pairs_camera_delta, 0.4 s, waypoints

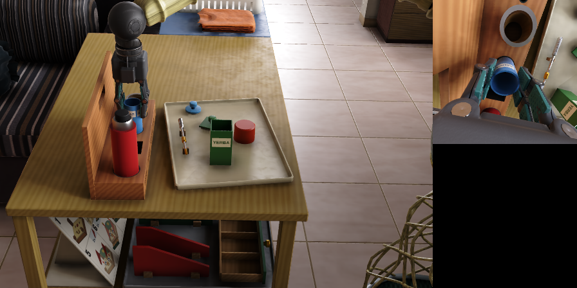R -212 -94 1418, -3 82 57, 100 3 1, 42. Camera 838, 3 -83 -56

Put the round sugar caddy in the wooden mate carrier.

position x=-1 y=+23 z=+15 rotation rx=+0.0 ry=+0.0 rz=+0.1 grip=-4
